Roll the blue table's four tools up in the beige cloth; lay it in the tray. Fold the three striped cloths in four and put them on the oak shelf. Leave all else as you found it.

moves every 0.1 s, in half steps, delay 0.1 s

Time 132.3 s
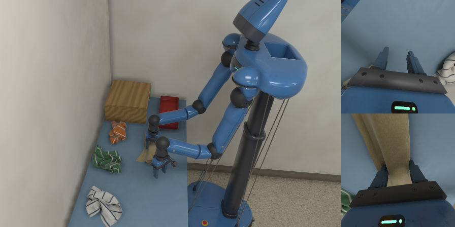C536 R498849629500600500600500495054e572782660 L509824548500600500426501433051e583789564

R500500500500500500497
hold
R500500500500500500497
hold
R500498500500500500497
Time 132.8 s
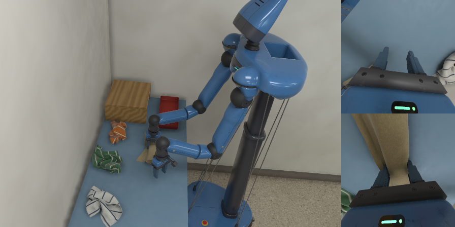C536 R498849629500600500600500495048e571782660 L509824548500600500426501433051e583789564

hold
R500500500500500500497
hold
R500500500500500500497
hold
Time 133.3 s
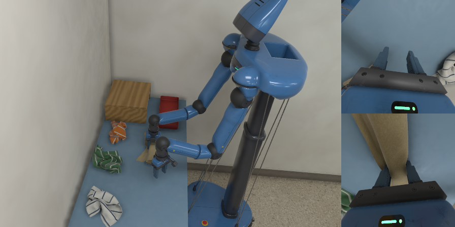C536 R498849629500600500600500495041e571782660 L509823548500600500426501433051e583789564

R500500500500500500497
hold
R500500500500500500497
hold
R500500500500500500497
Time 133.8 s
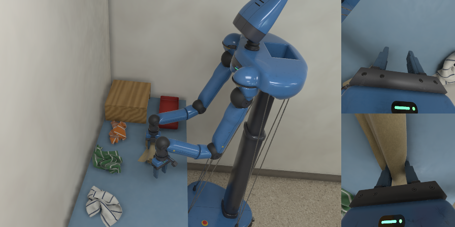C536 R498849629500600500600500495036e571782660 L509824548500600500426501433051e583789564

hold
R500502500500500500497
hold
R500500500500500500497
R501498502
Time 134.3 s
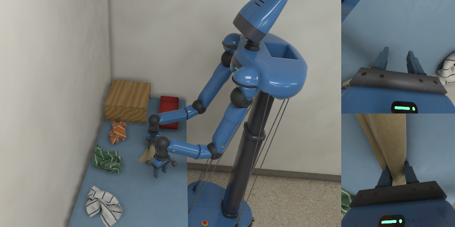C536 R498849629500600500600500495032e571782660 L509824548500600500426501433051e583789564

R501494502500500500497
R502490499
R502488499500500500497
R502484499
R502482499500500500497
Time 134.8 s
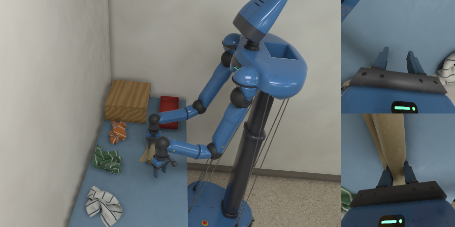C536 R499847629501600500600499496031e572782660 L509824548500600500426501433051e583789564

R504480501
R506474500
R508472500
R508474500
R506482500
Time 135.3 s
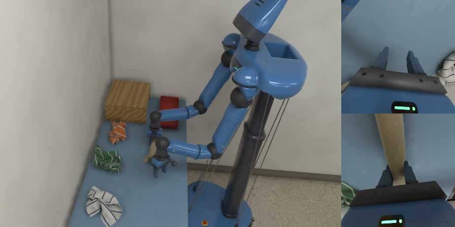C536 R500841629500600500600500496031e573783661 L509824548500600500426501433051e583789564

hold
hold
hold
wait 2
R509484502499500502500
R516472504499500504500
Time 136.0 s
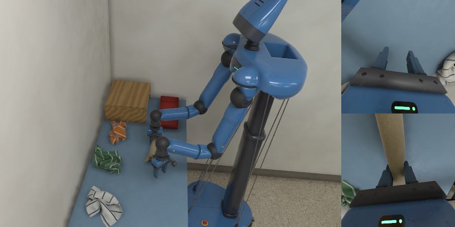C536 R501840629501600500600499496031e574783661 L509824548500600500426501433051e583789564

R521468506501500504500
R521470508501500504500
R522476510500500506500
R522480512
R523480516501502504500
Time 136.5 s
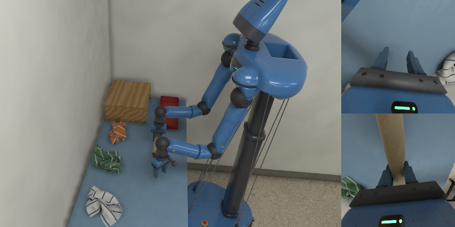C536 R506833631496600500600504496031e581786664 L509824548500600500426501433051e583789564

R526482524501502504500
R530486531
R530486537499500502500
R532486545499500504500
R534488551501500504500
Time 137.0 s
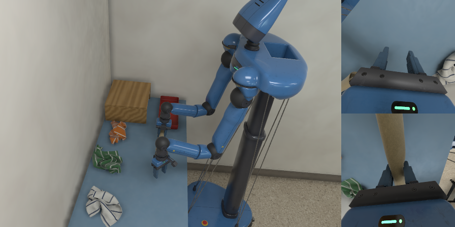C536 R514829640492600500600508495031e592790670 L509824548501600500426501433051e583789564

R532490553501500504500
R529492556
R527494557501500502500
R525494555501500504500
R523496556
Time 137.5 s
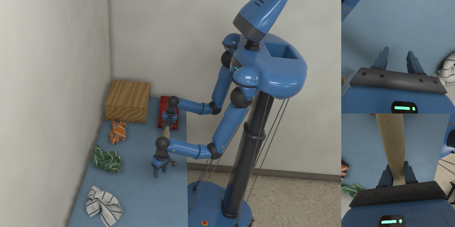C536 R521827654489599500599511495031e602791674 L509824548500600500426501433051e583789564

R519498559
R519498563
R519498565
R518498568
R516498570
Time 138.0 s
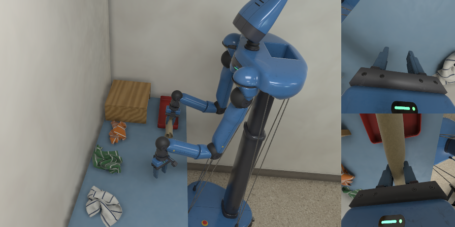C536 R527827671488599500599512495031e610792677 L509824548500600500426501433051e583789564

R516498570
R516498570
R515498571
R512498569
R510498564
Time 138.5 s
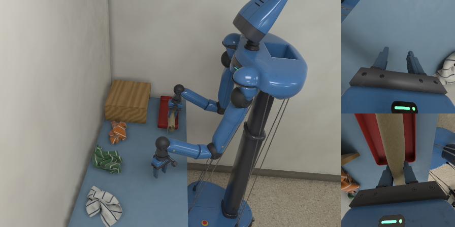C536 R531827690488599500599512495031e614792676 L509824548500600500426501433051e583789564

R509498560
R509498558
R508498556
R507500552501500498500
R506502550
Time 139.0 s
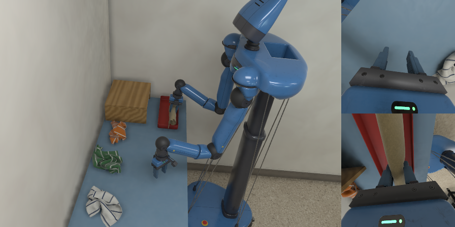C536 R534827709488599500599512495031e610792677 L509824548500600500426501433051e583789564

R506504548
R506506548
R505504546
R505504544
R504506543501500498500
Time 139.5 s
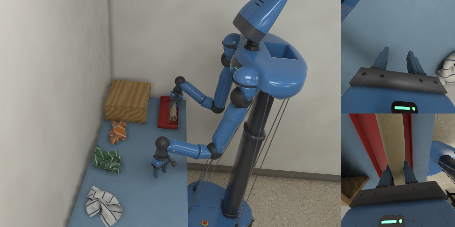C536 R535829722489599500599511495031e606792680 L509824548500600500426501433051e583789564

R503506539
R502504522
hold
R500496500
hold
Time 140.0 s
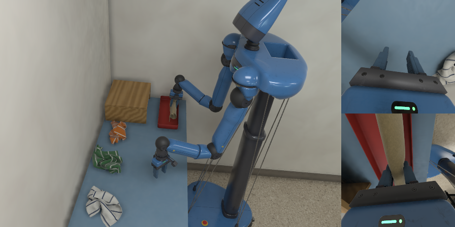C536 R536831729490599500599510495031e603791682 L509824548500600500426501433051e583789564

hold
hold
hold
R502506501499500498500
R502516501499500496500
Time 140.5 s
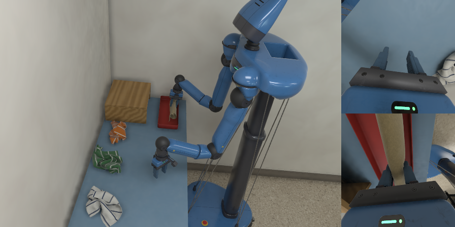C536 R536831729490599500599510495031e603791682 L509824548500600500426501433051e583789564

R502518501501500496500
R501516502501500496500
R498514501500500494500
R492512500500500494500
R487512500500500494500
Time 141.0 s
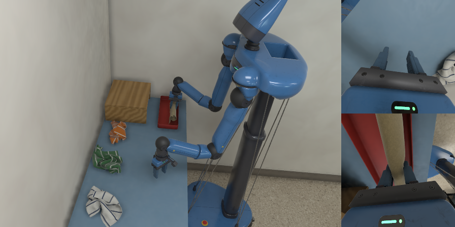C536 R536836730495600500600505495031e602791682 L509824548500600500426501433051e583789564

R482512501500500492500
R479512500500500492500
R481512499498500494500
R482510501498500494500
R484510501500500492500
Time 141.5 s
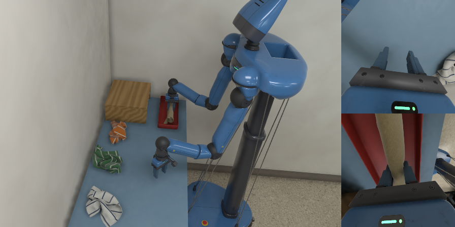C536 R531840730501600500600499495031e596790686 L509824548500600500426501433051e583789564

R485510500500500492500
R484510501500500494500
R484510501500500494500
R485510500500500494500
R492504500
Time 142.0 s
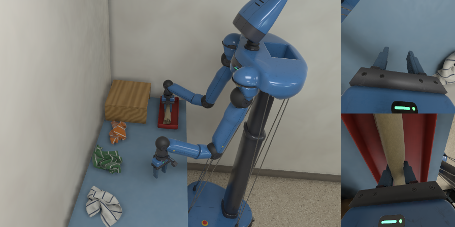C536 R526844730509600499599491495031e588788689 L509824548500600500426501433051e583789564

hold
hold
hold
R500498500
hold
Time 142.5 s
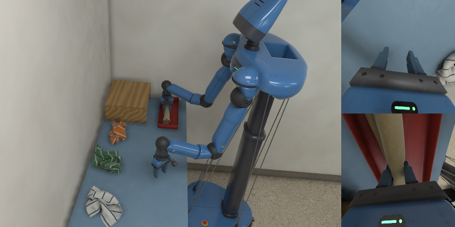C536 R525845730510599499599490495031e588788690 L509824548500600500426501433051e583789564

R500498500499500498500
hold
hold
hold
hold
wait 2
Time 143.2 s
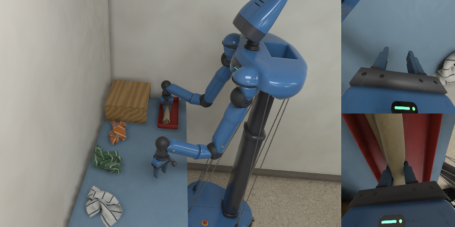C536 R525845730511599499599489495031e587788690 L509824548500600500426501433051e583789564

hold
hold
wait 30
R498500499501500496500
R494504500500500492500
R494506500499500488500
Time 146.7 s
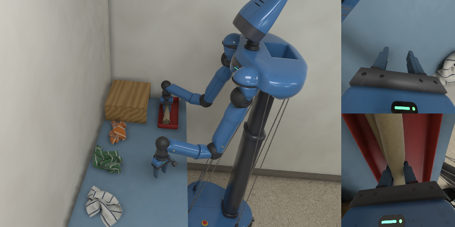C536 R525845730512599499599488495031e587788690 L509824548500600500426501433051e583789564

R496506501499500488500
R500504500499500490500
R500506500500500492500
R500506500501500496500
hold
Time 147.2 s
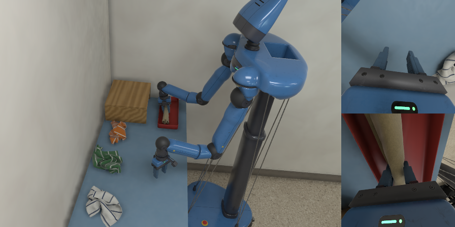C536 R524847730522597498597478495031e581785693 L509823548500600500426501433051e583789564

hold
hold
hold
R501506498500500500505
hold
R500504500
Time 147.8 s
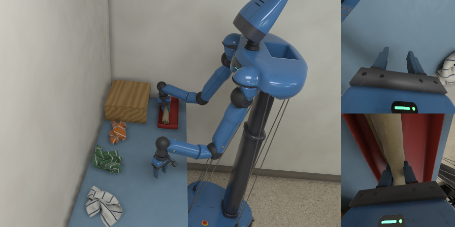C536 R524847730522597499597478495031e581786693 L509824548500600500426501433051e583789564

hold
hold
hold
R500500500500500500507 L500498500
hold
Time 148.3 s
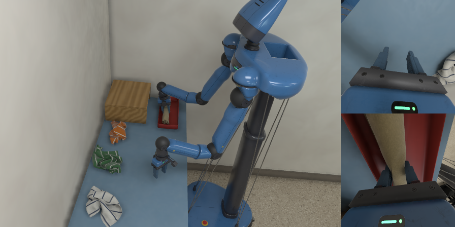C536 R524848730523597499597477495042e581786693 L509824548500600500426501433051e583789564

R500498500500500500506
hold
R500500500500500500507
hold
R502498499500500500506
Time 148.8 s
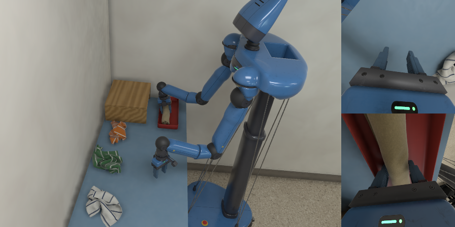C536 R524848730523597499597477495056e581785693 L509823548500600500426501433051e583789564

hold
hold
hold
hold
R498494501501500502500
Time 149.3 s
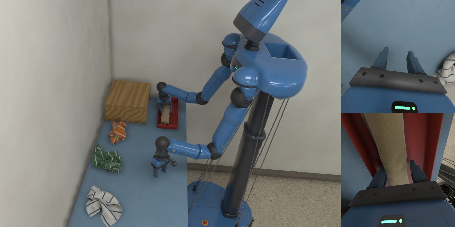C536 R524847730523597499597477495062e581786693 L509823548500600500426501433051e583789564

R496490499
R494484500499500502500
R494480500499500504500
R496478501
R496476499501500504500
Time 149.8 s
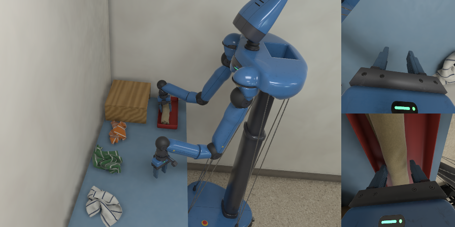C536 R523844730520598499598480495062e581786692 L509823548500600500426501433051e583789564

R494468500501502510500
R495464497500504515500
R496460495501504516500
R495458491501506516500
R494460487501514516500
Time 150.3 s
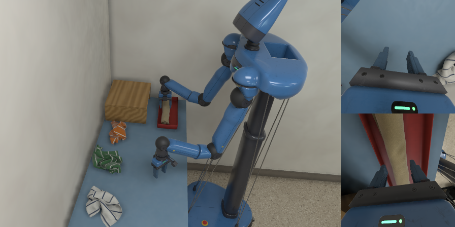C536 R521833729507600499599493491062e585787690 L509823548500600500426501433051e583789564

R493466483500524515500
R491468476500528513500
R490470467500526513500
R491472461500526513500
R492476459500526513500
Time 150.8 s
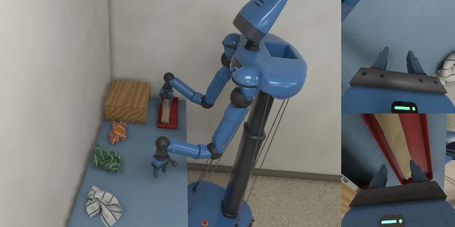C536 R519825723494600499595505470062e589789688 L509823548500600500426501433051e583789564

R495484474500516508500
hold
R500500500
hold
R498498499500500500495 L495498506501498502495
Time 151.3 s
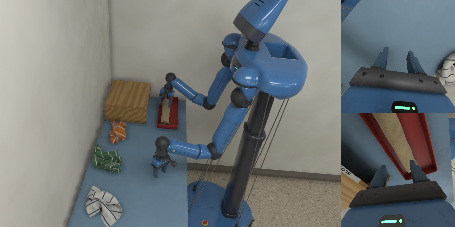C536 R518822718489599500591510461062e592790685 L509823548500600500426501433051e583789564

R488486487499504502500 L470490526502488506500
R478474473499508504493 L445480547502478508493
R472470469500510506500 L432476560503474510500
R472470469498512507493 L431478562503472512494
R472472469498512507500 L432480560503472512500
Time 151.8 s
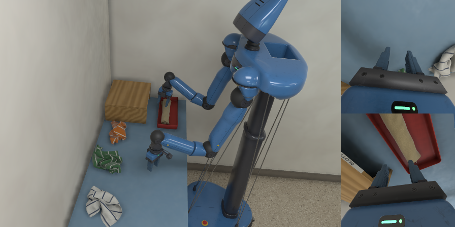C536 R513817712486599501588513455049e590789685 L497819559494600501438497421038e577788566

R474476468498510507492 L434482559503472512497
R478478467498510507500 L436488558503472512500
R478482467498512507500 L436492558503472512500
R478486467498512507500 L436494558503476512500
R480488466497510505500 L438498560505480509500
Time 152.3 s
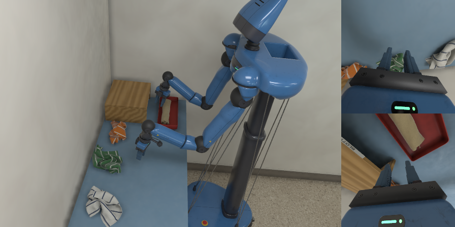C536 R506811703479598501582518445040e587789683 L478816575483599501462494408035e565783570

R480488466497510505500 L438500560504480507500
R479488464497510505496 L438500558504480507500
R481488464497510505500 L440500557504480507500
R481490464495512506495 L442500559504482507500
R483492463495512506500 L442500559504482507500
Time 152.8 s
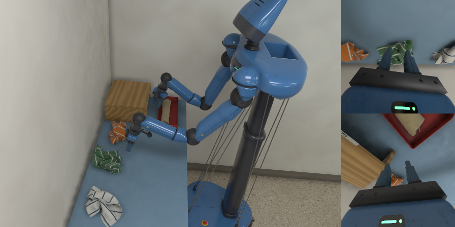C536 R499807692474597501574520435036e584788681 L459816593476597500483496402035e551774579

R483492463497510505497 L440502557505480509500
R483492463497510505500 L440504557505480509500
R485494463497510505500 L442506559504480507500
R485496463497510505500 L442508559504480507500
R485498465497510503500 L447508553504482507500
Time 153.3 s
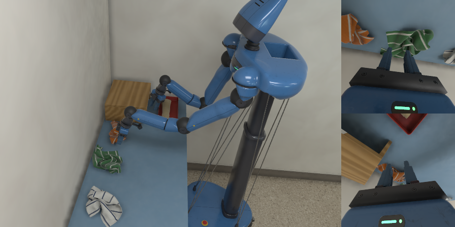C536 R495806683471596502566522428033e583788679 L444818608470595499500499400035e540764586

R494498479 L468504532502490506500
R500498494
R502498499
R502498499501500502500
hold
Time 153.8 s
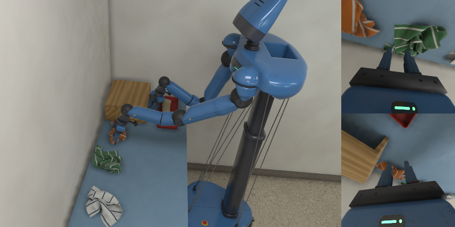C536 R494805679469595502564522426033e582788677 L439818614467594498507500400035e534754591

R500500500
L500502500
R500508500e498508501 L500510500e498506501
R500524500e498524501 L500522500e498522501
R500538500e500538500 L500536500e498536501
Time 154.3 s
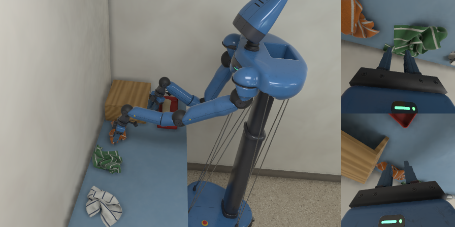C536 R494807679469595502563522426033e582788677 L439820614468595498507500400035e534755591

R500548500e502542501 L500548500e498538501
R500546500e502540501 L500546500e498536501
R500542500e502538499 L500542500e498536501
R502538499e500538500 L500536500e500538500
R502538499e500540500 L502536499e500538500
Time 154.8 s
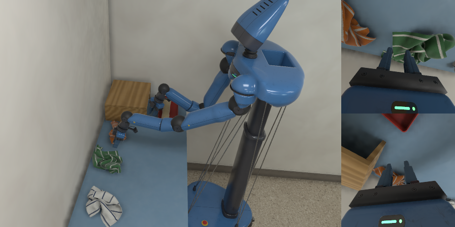C536 R494820679469595502563522426033e583799677 L439833614468595498507500400035e533765591

R502536499e498538501 L502536499e500538500
R500534500e498538501 L500534500e500538500
R500524500e492538500 L500524500e500540500
Re494522500 Le502524499
hold
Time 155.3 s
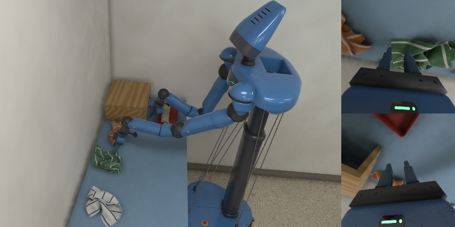C536 R494828679469595502564522426033e583809677 L439841614468595498507500400035e534776591

hold
hold
hold
L496512501501498502500
L492524502499498504500
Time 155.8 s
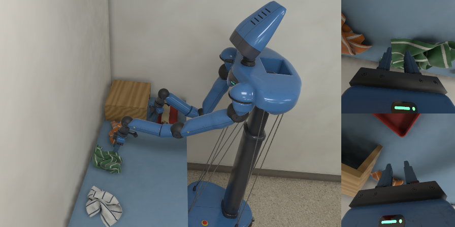C536 R494828679469595502563522426033e582810677 L439841614467594498507500400035e534777591

L493526504500498506500
L496522501500498506500
L498518501
L498516501
L498512501
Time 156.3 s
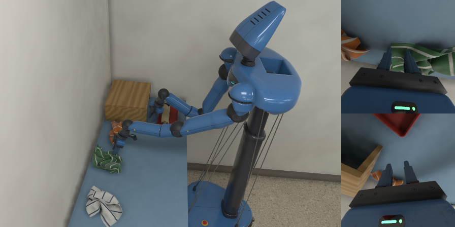C536 R494828679469595502563522426033e582810677 L437848615464593497509500400035e532775592

L498510499
L498506499500500500497
L502504499500500500508
hold
hold
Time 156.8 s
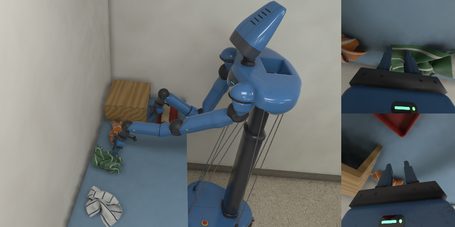C536 R494828679469595502563522426033e582810677 L437849615463593497509500400035e532773592

hold
hold
hold
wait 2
L502504499499500498494
hold
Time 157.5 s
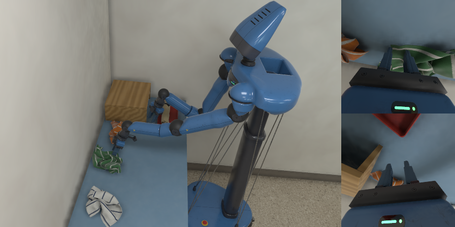C536 R494828679469595502563522426033e582810677 L437849615463593497509500400033e532773593

hold
hold
L502504499500500500495
hold
hold
